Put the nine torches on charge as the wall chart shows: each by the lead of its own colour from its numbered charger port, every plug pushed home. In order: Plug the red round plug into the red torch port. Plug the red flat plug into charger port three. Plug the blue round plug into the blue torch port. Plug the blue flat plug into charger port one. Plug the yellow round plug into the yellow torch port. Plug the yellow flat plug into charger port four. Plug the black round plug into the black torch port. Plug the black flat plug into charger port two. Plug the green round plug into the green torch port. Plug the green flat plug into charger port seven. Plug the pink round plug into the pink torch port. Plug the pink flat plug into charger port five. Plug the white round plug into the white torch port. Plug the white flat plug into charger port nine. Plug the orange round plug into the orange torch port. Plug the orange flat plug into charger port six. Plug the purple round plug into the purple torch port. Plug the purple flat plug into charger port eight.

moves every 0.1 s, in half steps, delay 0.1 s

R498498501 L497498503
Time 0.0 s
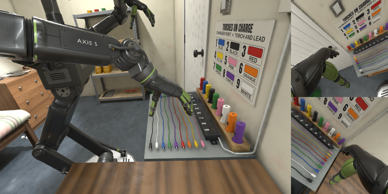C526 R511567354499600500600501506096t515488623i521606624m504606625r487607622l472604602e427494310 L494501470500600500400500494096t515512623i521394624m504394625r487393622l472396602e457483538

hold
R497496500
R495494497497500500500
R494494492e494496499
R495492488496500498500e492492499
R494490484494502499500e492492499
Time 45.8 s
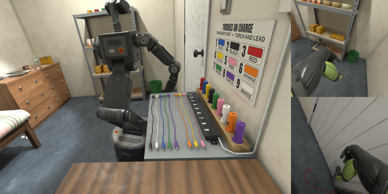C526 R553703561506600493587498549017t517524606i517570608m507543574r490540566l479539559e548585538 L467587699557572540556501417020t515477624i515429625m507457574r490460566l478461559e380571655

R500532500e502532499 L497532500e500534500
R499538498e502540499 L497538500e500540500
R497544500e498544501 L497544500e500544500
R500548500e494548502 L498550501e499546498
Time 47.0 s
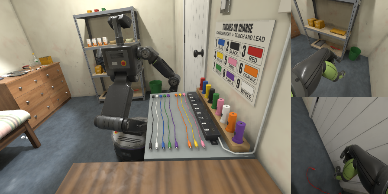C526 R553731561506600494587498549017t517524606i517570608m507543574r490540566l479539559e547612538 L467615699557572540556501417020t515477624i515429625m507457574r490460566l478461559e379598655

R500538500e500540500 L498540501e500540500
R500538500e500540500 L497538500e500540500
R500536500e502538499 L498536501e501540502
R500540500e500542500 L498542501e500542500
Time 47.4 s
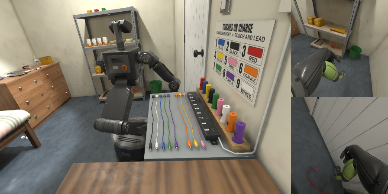C526 R553739561506600494587498549017t517524606i517570608m507543574r490540566l479539559e547620538 L467623699557572540556501417020t515477624i515429625m507457574r490460566l478461559e379606655

R500540500e500542500 L500542500e500542500
R498540501e500542500 L499540498e500542500
R498538501e503540500 L498538501e500540500
R499540498e500542500 L498542501e500542500
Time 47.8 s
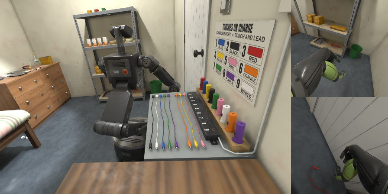C526 R553748561506600494587498550017t517524606i517570608m507543574r490540566l479539559e547629538 L467632699557572540556501417020t515477624i515429625m507457574r490460566l478461559e379615655

R500540500e500542500 L498542501e500542500
R500540500e502540499 L500540500e500542500
R500540500e500542500 L498542501e500542500
R500540500e500540500 L498540501e500542500
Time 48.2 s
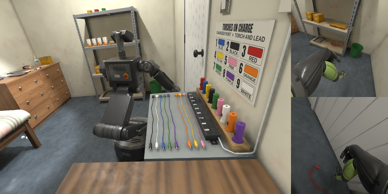C526 R553757561506600494587498549017t517524606i517570608m507543574r490540566l479539559e547639538 L467641699557572540556501417020t515477624i515429625m507457574r490460566l478461559e379624655

R498540501e500542500 L498542501e500542500
R498542501e500542500 L500544500e500542500
R500540500e502542499 L500542500e500542500
R500538500e503540500 L498540501e500542500
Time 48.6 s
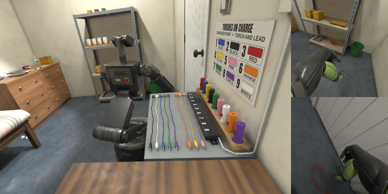C526 R553767561506600494587498549017t517524606i517570608m507543574r490540566l479539559e547648538 L467650699557572540556501417020t515477624i515429625m507457574r490460566l478461559e379633655

R500538500e503540500 L498538501e500542500
R500542500e500542500 L498542501e500544500
R500544500e500544500 L498544501e500544500
R500544500e500546500 L498546501e500544500
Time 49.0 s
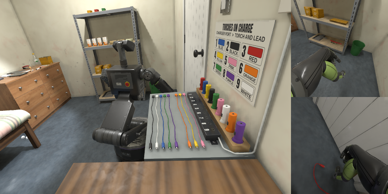C526 R553776561506600494587498549017t517524606i517570608m507543574r490540566l479539559e547657538 L467659699557572540556501417020t515477624i515429625m507457574r490460566l478461559e379643655

R500544500e500544500 L498546501e500544500
R500540500e500542500 L500544500e500544500
R498540501e500540500 L500540500e500542500
R500538500e502540499 L500540500e500542500
